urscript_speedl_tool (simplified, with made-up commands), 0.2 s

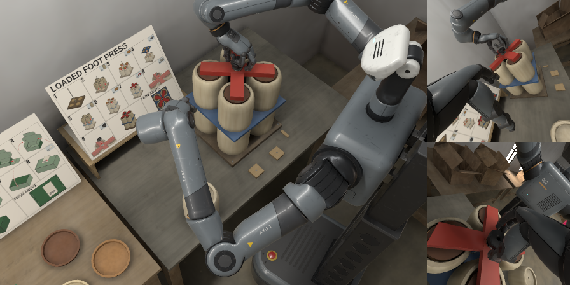R 83 1023 966, 0 100 0, 91 0 -42, 54, tips 16 11 124, 27 82 124, 6 82 125, -13 40 67. L -86 996 688, 5 98 17, -29 17 -94, 96, tips 17 13 122, 29 -106 123, 6 -107 124, -13 -40 66. Base. Camera 1399, 0 84 53, 100 0 0

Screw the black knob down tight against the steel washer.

right: speedl(in_tool([0.000, 0.000, 0.000, 0.00, 0.00, 0.00]), a=5)
right: rq_move(134)
right: set_thumb([0.004, 0.025, 0.000])
right: set_index([-0.007, -0.026, 0.000])
right: set_middle([0.000, -0.025, 0.000])
right: set_ring([0.000, 0.000, 0.000])
left: speedl(in_tool([0.000, 0.000, 0.000, 0.00, 0.00, 0.00]), a=5)
left: rq_move(0)
left: set_thumb([0.000, 0.000, 0.000])
left: set_index([0.000, 0.000, 0.000])
left: set_middle([0.000, 0.000, 0.000])
left: set_ring([0.000, 0.000, 0.000])
set_base([0.000, 0.000, 0.00])
